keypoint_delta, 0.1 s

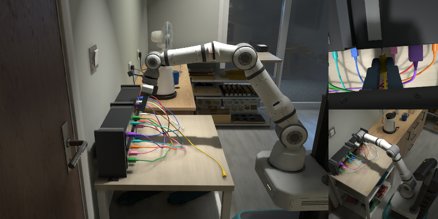R -101 470 1245, -25 97 1, 2 0 100, 11. Base. Camera 624, 0 36 93, 100 1 0

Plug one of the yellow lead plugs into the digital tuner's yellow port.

R494500500501501510500501489
